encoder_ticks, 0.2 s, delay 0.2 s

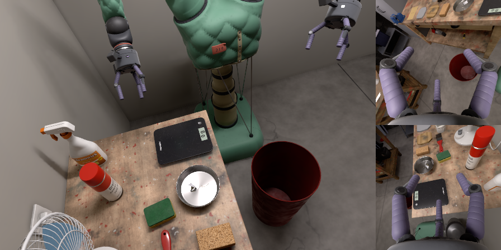R joints 44 -11 41 116 126 35 -11, 465 -408 1140, 85 0 -53, 17 -95 27, 81. L joints 21 6 27 110 86 35 28, 555 193 1179, 63 -58 -51, -72 -69 -10, 102. Torso joints 379. Camera 1074 -251 1728, -59 -2 -81, 21 96 -17
2550,1922,2519,3366,3481,2444,1925,81,2283,2118,2359,3294,3027,2446,2362,102,379

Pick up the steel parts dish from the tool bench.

2444,2085,2567,3157,3577,2372,1812,57,2284,2118,2360,3294,3028,2447,2361,102,379
